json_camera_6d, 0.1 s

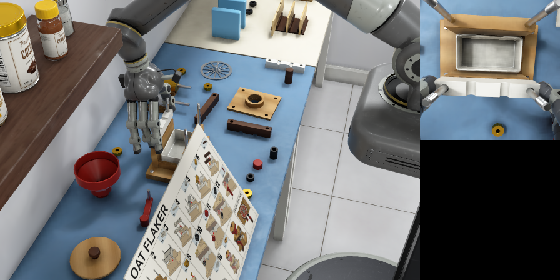R -130 -44 1503, 25 77 59, -29 64 -71, 122, tips 0 -76 176, 30 94 176, 0 69 178, -30 95 176. Base. Camera 1098, -1 -74 -67
{"arm": {"position": [-0.130, -0.044, 1.503], "rotation": [0.925, -0.008, -0.379, -0.287, 0.639, -0.714], "gripper": 0.122, "thumb": [0.000, -0.076, 0.176], "index": [0.030, 0.094, 0.176], "middle": [0.000, 0.069, 0.178], "ring": [-0.030, 0.095, 0.176]}, "base": [0.000, 0.000, 0.000]}

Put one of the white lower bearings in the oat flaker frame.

{"arm": {"position": [-0.130, -0.037, 1.509], "rotation": [0.927, -0.004, -0.376, -0.287, 0.639, -0.714], "gripper": 0.106, "thumb": [0.000, -0.052, 0.178], "index": [0.030, 0.094, 0.176], "middle": [0.000, 0.036, 0.177], "ring": [-0.030, 0.095, 0.176]}, "base": [0.000, 0.000, 0.000]}
